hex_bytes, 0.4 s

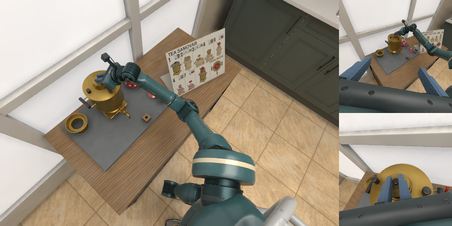R -271 676 462, -79 57 22, 27 0 96, 15. L -162 399 -142, -15 48 87, 99 12 10, 110. Base. Camera 971, 7 91 41, 100 -8 0

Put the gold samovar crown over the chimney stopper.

800800800800800800B99800800800800800800000800800800
